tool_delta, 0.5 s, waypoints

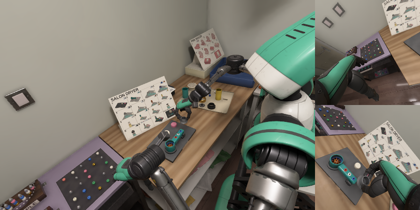R 58 645 716, 0 100 0, -93 0 37, 24, tips 15 26 124, 24 65 125, 6 64 125, -10 43 56, -22 41 51. L -150 521 294, 0 100 0, 85 0 -52, 96, tips 15 12 123, 21 -106 124, 4 -106 125, -13 -107 122, -28 -104 102. Base. Camera 799, -9 59 80, 99 15 0

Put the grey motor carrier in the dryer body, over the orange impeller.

R611543519500500505486t501508498i499497499m500496499r500500500l501499501 L500500500500500500500 B500500500
